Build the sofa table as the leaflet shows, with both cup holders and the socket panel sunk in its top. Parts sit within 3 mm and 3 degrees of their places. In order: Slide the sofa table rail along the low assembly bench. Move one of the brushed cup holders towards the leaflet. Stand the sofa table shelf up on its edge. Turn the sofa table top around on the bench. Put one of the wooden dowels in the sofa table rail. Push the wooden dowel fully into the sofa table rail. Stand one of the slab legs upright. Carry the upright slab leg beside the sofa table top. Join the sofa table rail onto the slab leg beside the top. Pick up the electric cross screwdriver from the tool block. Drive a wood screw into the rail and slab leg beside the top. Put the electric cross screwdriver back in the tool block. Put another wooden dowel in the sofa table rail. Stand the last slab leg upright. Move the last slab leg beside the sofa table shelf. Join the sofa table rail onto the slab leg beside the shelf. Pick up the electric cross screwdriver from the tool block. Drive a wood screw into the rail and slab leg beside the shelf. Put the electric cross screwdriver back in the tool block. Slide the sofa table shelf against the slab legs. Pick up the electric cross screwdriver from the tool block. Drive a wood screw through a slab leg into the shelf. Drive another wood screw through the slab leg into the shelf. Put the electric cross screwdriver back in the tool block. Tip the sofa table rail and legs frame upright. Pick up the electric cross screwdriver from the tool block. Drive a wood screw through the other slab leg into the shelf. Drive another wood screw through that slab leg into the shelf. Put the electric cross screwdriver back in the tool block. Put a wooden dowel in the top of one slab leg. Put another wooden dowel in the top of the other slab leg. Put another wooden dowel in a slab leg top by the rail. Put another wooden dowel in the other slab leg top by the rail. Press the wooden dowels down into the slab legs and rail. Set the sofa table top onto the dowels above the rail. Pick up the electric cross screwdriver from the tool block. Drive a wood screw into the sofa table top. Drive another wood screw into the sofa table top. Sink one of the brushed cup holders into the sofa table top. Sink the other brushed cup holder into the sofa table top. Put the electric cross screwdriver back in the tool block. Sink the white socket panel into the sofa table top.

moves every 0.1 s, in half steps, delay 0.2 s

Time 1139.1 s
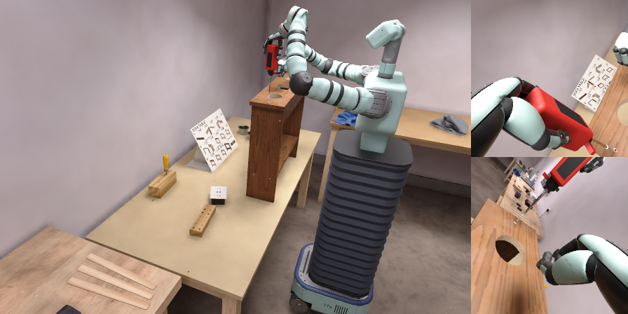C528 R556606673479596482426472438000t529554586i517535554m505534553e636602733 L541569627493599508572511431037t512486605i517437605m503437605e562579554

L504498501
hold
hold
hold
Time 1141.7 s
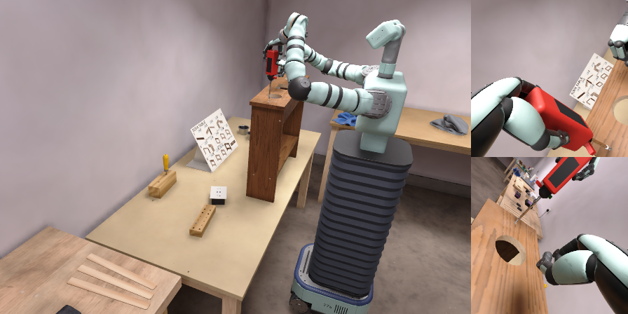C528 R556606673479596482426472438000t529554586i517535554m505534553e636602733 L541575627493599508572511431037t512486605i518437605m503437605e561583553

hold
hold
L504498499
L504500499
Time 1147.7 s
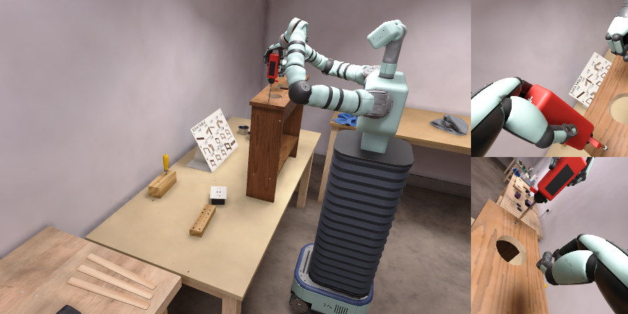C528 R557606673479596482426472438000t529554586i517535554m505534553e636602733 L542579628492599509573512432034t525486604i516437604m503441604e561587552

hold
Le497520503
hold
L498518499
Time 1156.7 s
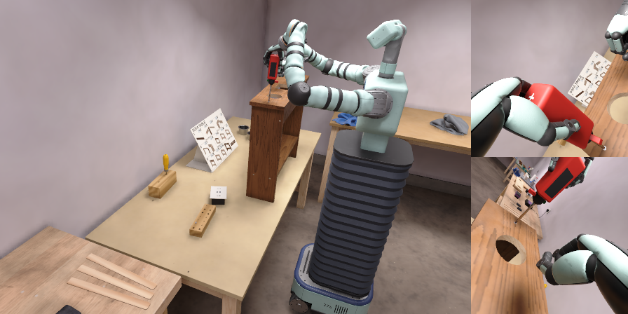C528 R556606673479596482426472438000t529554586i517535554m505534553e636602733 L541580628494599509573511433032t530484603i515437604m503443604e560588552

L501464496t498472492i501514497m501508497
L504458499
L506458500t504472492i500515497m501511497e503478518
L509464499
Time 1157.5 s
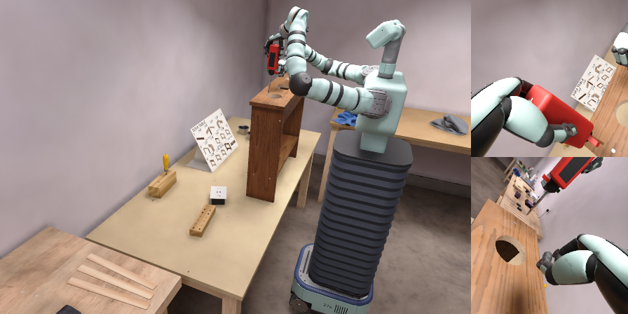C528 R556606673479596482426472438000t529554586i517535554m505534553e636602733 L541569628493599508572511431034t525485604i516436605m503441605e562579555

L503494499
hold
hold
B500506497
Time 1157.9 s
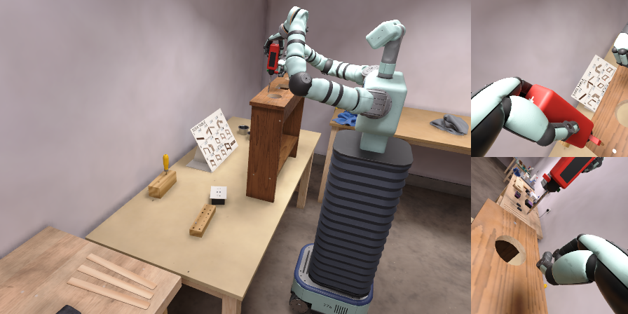C528 R556606673479596482426472438000t529554586i517535554m505534553e636602733 L541569627493599508572511431033t529484604i516437605m502442604e562579555

B500518493
Lt499474492m501506498 B501530488
B502540483
B502549479
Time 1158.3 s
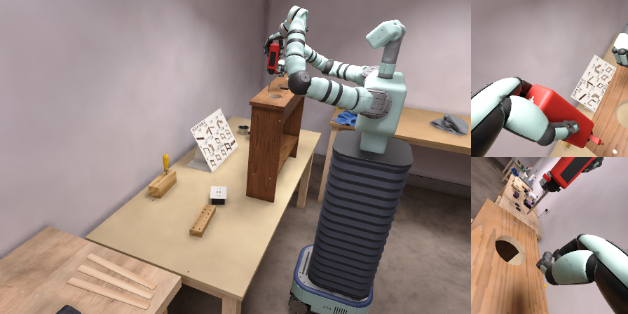C528 R556606672478596482425472440000t529554586i517535554m505534553e636602730 L541569627493599508571511430032t529484604i516437605m502442604e560579553

B502557477
B502561475
B502562474
B502561475
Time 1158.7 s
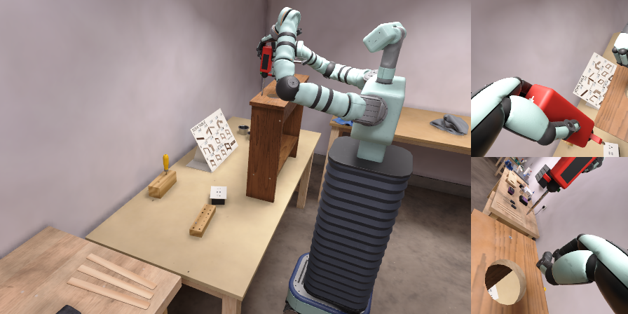C528 R549606655478596484422472444000t529554586i517535554m505534553e633602711 L530569611494599509566511426032t530484603i516437605m503442604e547580539

B502557476
B502551479
L505496504 B502543482
B501533486
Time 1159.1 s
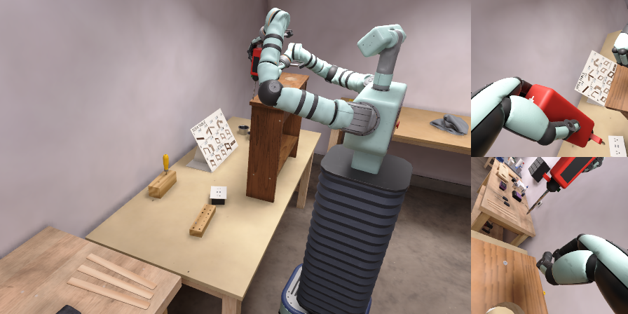C528 R542606639476596486417472451000t529554586i517535554m505534553e631602689 L520569597494599509560511421032t530484603i516437605m503442604e531579525

B501522491
B500510496
hold
hold
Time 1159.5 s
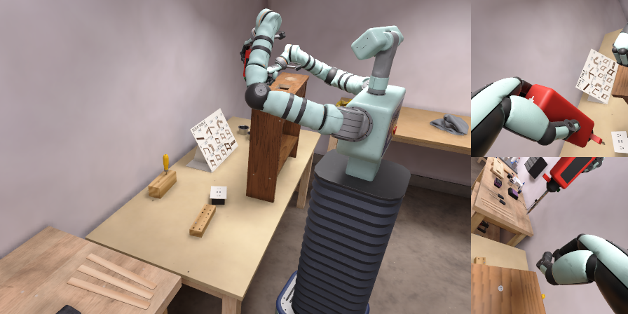C528 R537606632476596487416473454000t529554586i517535554m505534553e628602677 L513569590495599510557511419032t530484603i516437605m503442604e521579517

hold
hold
hold
L492506487
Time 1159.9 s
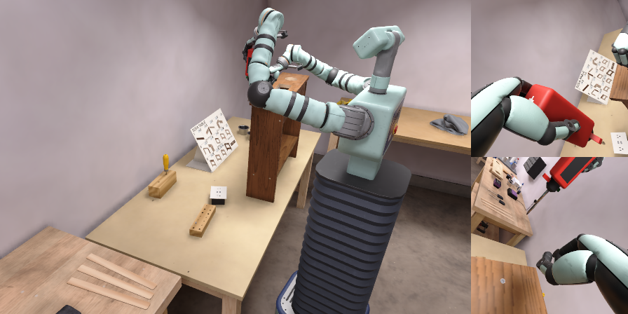C528 R539606634475596486416472454000t529554586i517535554m505534553e628602676 L515569593494599509557511419032t531484603i516437605m503442604e520579517

L492518487500498500500
L487534487500496500500
L483550488501496498500
L476568484501494498500e490566480
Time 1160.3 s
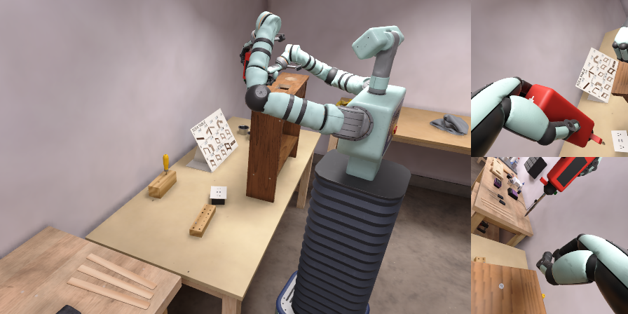C528 R537606632476596487416472454000t529554586i517535554m505534553e628602676 L513572590494599510558511419032t530484603i516437605m503442604e520581515

L468580477501492498500
L462588473499492497500
L461590473498494499500
L462588473500494500500e507582473
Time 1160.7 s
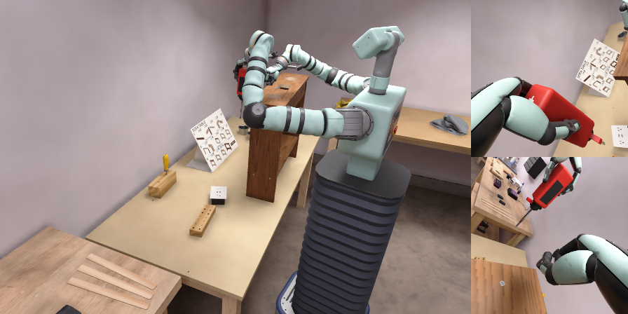C528 R538606633476596486416472454000t529554586i517535554m505534553e628602676 L506590587495599510562511422032t531484603i516437605m503442604e518595509

L464588474501492498500e512584476
L464590476501492498500
L466592476499492497500
L464588476498492499500
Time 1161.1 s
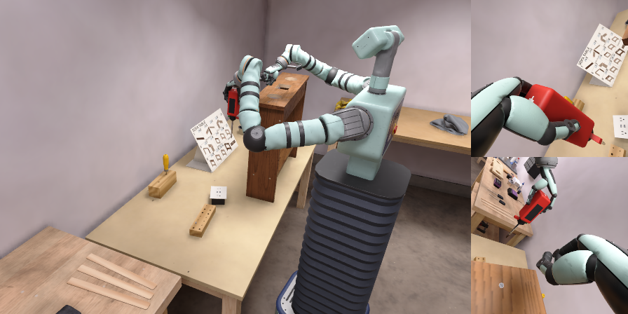C528 R538606633476596487416472454000t529554586i517535554m505534553e628602676 L496611581496599510566510426032t531484603i516437605m503442604e519613502

L464588476500492500500
L464590476501492498500e528566484
L464588476501492498500
L464588476500492500500
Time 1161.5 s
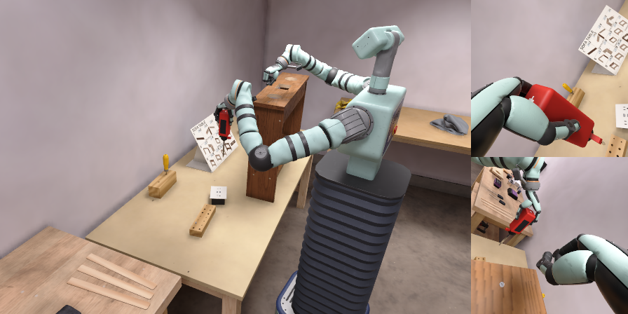C528 R538606633476596487416472454000t529554586i517535554m505534553e628602676 L488632575497600509571509430032t531484603i516437605m503442604e524628495

L464588476500492500500
L464590476500492500500
L464588476500494500500
L464588476500492500500
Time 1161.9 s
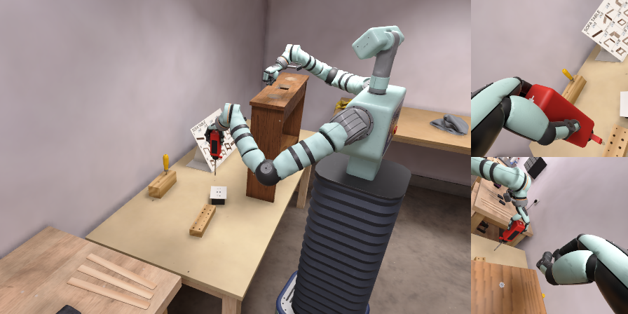C528 R538606633476596487416472454000t529554586i517535554m505534553e628602676 L479654570498600509575508434032t531484603i516437605m503442604e530639492

L463588478501492498500
L463588478501492498500
L463588478500492500500
L463586478502492501500
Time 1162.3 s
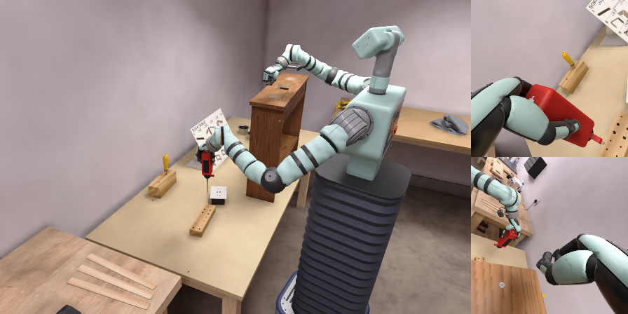C528 R538606633476596487416472454000t529554586i517535554m505534553e628602676 L470675564499600509579506439032t531484603i516437605m503442604e535646491

L465582478502492501500
L470568482500494500500
L477554486500496500500
L484536491499496502500
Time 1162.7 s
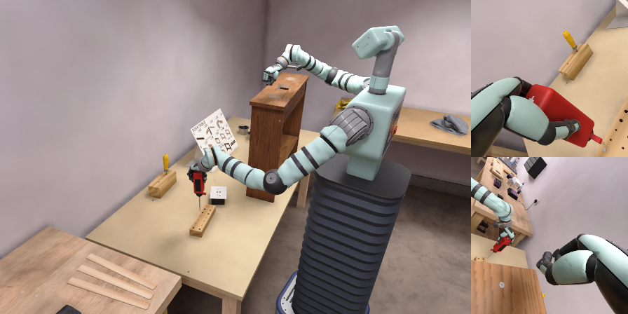C528 R538606633476596487416472454000t529554586i517535554m505534553e628602676 L461696559499600509582506443032t531484603i516437605m503442604e538650494

L491518495
L496504499502498501500
hold
hold
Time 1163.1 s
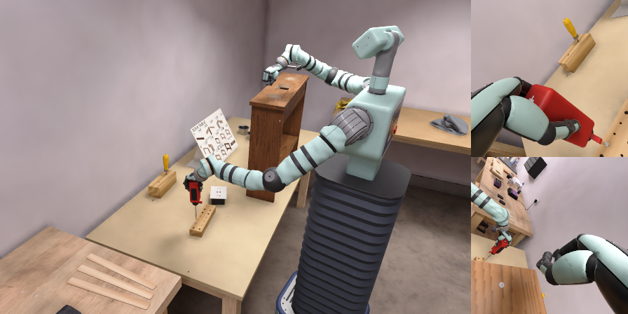C528 R538606633476596487416472454000t529554586i517535554m505534553e628602676 L458704557499600509583506445032t531484603i516437605m503442604e537651499

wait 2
L502492501
L501490503
hold
L504494501
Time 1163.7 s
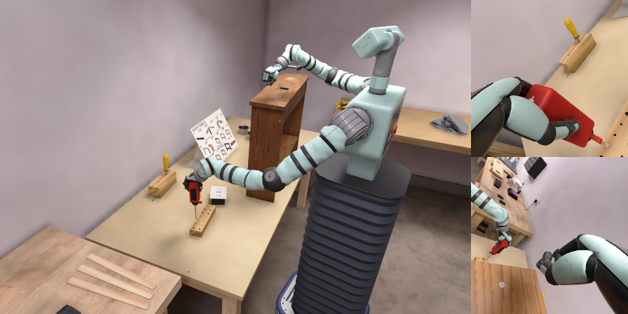C528 R538606633476596487416472454000t529554586i517535554m505534553e628602676 L457704557499600509584506445032t531484603i516437605m503442604e537650499

hold
hold
L504498501
L504502501499500502500
L504506499
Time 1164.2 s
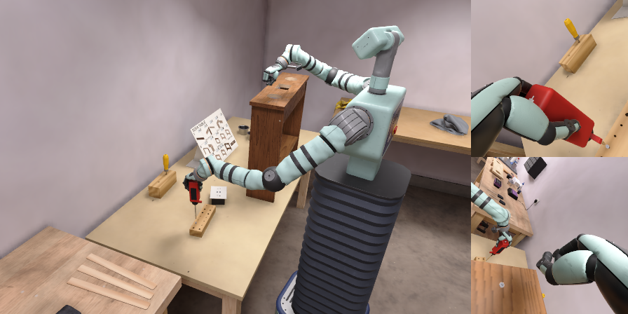C528 R538606633476596487416472454000t529554586i517535554m505534553e628602676 L457704558499600509584506445032t531484603i516437605m503442604e537650499

L506510500497500501500
L508508501
L506504502
hold
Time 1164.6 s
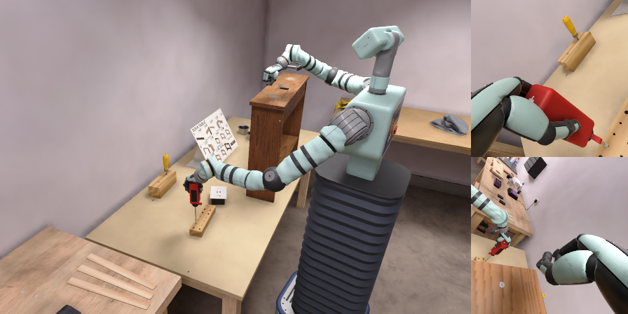C528 R538606633476596487416472454000t529554586i517535554m505534553e628602676 L458707558498600508584506445032t531484603i516437605m503442604e537651500

hold
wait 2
Lt497475493i500514497m500507497
L505494497
hold
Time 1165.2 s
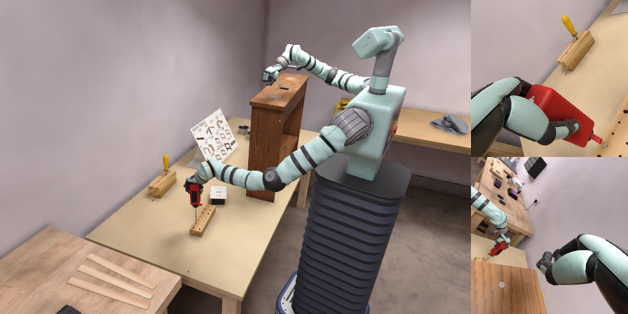C528 R538606633476596487416472454000t529554586i517535554m505534553e628602676 L458708558498600508584506445032t531484603i515437605m503442604e538651501

hold
hold
L502496501
hold
L501494503
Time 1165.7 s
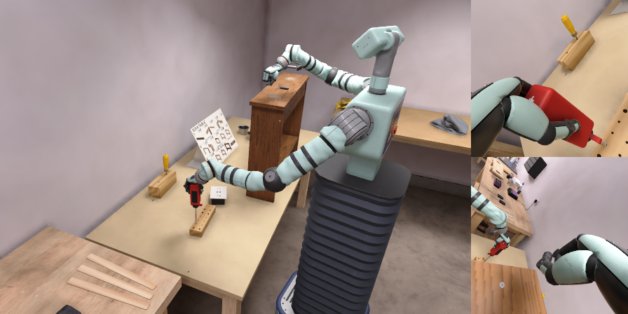C528 R538606633476596487416472454000t529554586i517535554m505534553e628602676 L458708558498600508584506445031t531484603i514437605m502443604e538652500

hold
L504496501
L504498499
L503500499
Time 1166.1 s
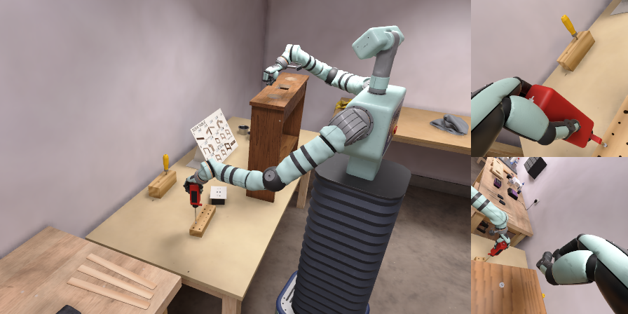C528 R538606633476596487416472454000t529554586i517535554m505534553e628602676 L458708558498600508583506445031t531484603i514437605m502443604e538651501

L503500499
L504500499
L504502499
L503504499
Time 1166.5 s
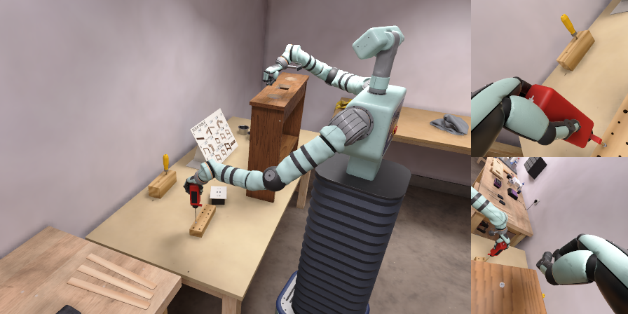C528 R538606633476596487416472454000t529554586i517535554m505534553e628602676 L458709558498600508583506445031t531484603i514437605m502443604e538651501

hold
L503504499
hold
hold
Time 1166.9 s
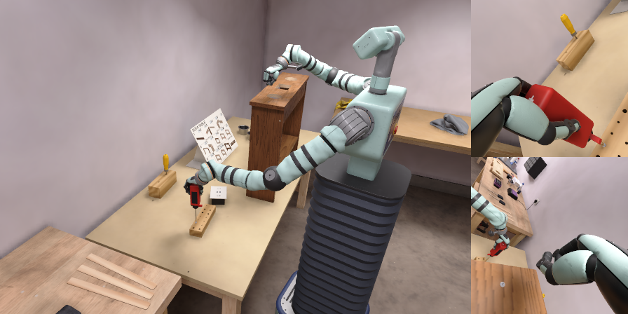C528 R538606633476596487416472454000t529554586i517535554m505534553e628602676 L458709558498600508584506445031t531484603i514437605m502443604e538651502

hold
hold
L503502499
hold
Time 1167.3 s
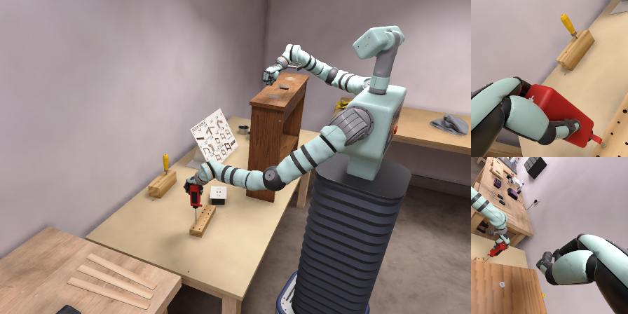C528 R538606633476596487416472454000t529554586i517535554m505534553e628602676 L458709558498600508584506445031t531484603i514437605m502443604e538651502

hold
hold
hold
L503500499
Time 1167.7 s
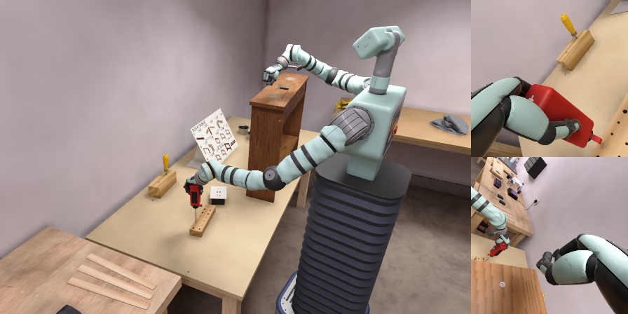C528 R538606633476596487416472454000t529554586i517535554m505534553e628602676 L458709559498600508584506445031t531484603i514437605m502443603e537651502

L503496499
L503490499
L503480499
L503468499
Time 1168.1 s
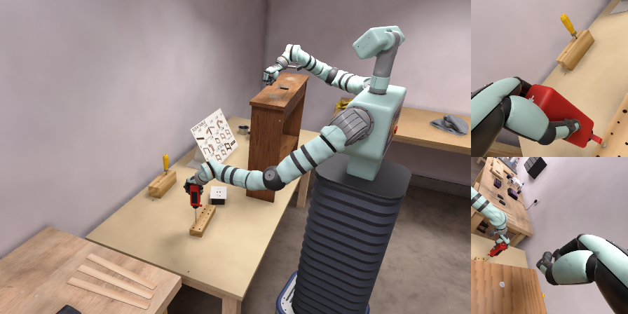C528 R538606633476596487416472454000t529554586i517535554m505534553e628602676 L458709558498600508584506445031t531484603i514437605m502443604e537651502

L505464497
L504464499
L504462501
L502458501
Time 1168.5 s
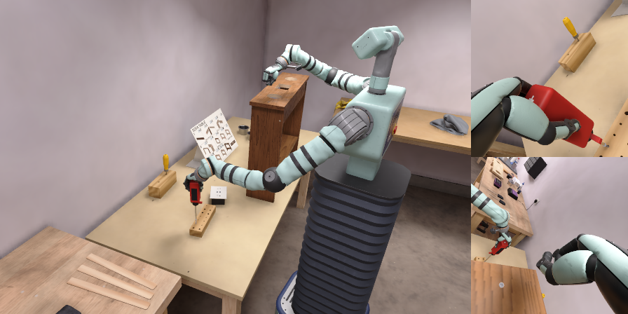C528 R538606633476596487416472454000t529554586i517535554m505534553e628602676 L458704558498600508584506445031t531484603i514437605m502443604e537651499

L502452501
L502448501
L503456499
L504466499
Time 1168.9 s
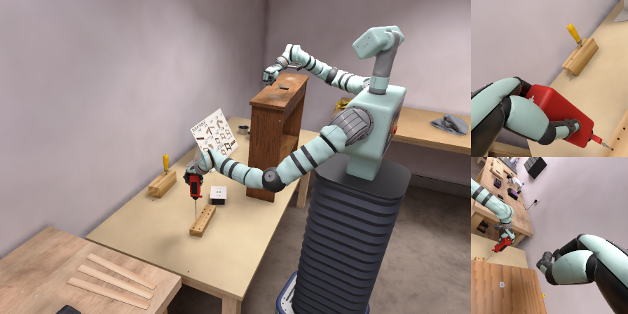C528 R538606633476596487416472454000t529554586i517535554m505534553e628602676 L458695558498600508584506445031t531484603i514437605m502443604e537650497

L504480499
hold
L502494501
hold
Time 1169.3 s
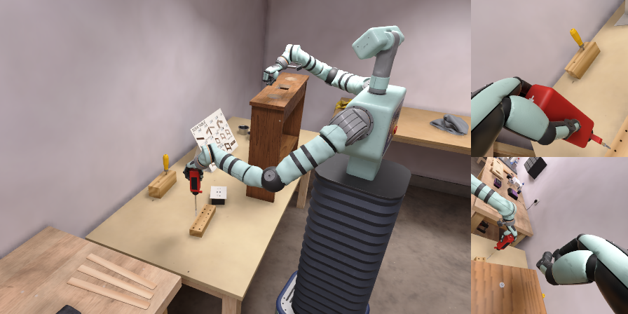C528 R538606633476596487416472454000t529554586i517535554m505534553e628602676 L458690558498600508584506445031t531484603i514437605m502443604e536648495

Li501513498m501505498
hold
L504488501
L506478506502502501500
L510464514504502499500
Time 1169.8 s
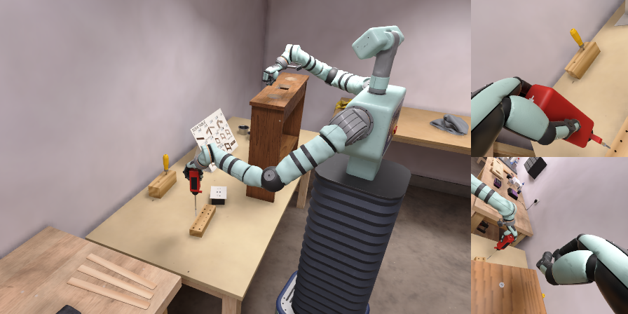C528 R538606633476596487416472454000t529554586i517535554m505534553e628602676 L458690558498600508584506445031t531484603i514437605m503443604e536648496

L513448519505502497500
L515430526508504496500
L521416534508506496500
L523406539508508496500
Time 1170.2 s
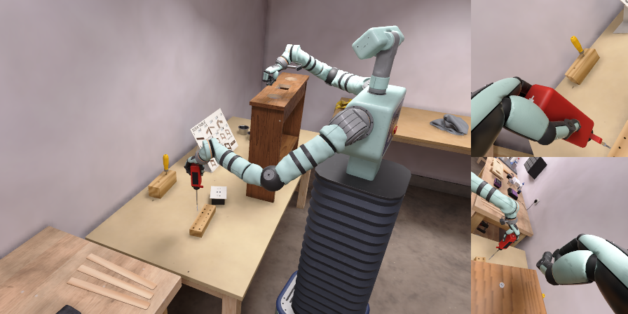C528 R538606633476596487416472454000t529554586i517535554m505534553e628602676 L459685561498599510583507445031t531484603i514437605m503443604e535647495

L526402538508508494500
L528398536508508494500
L529398535508508496500
L531398533506508496500e479468525
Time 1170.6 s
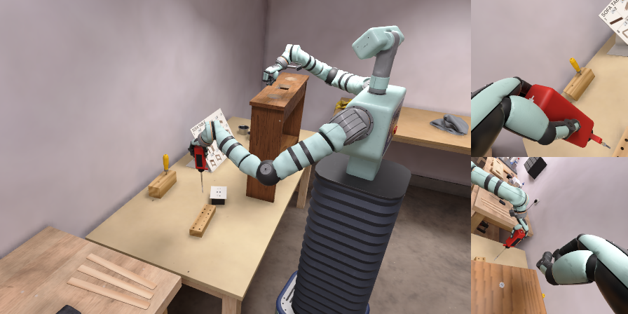C528 R538606633476596487416472454000t529554586i517535554m505534553e628602676 L464665570503599516580508441031t531484603i514437605m503443604e531642497

L534398530506508496500e479464525
L536400531503510497500
L539398527503510497500
L540398526503510499500
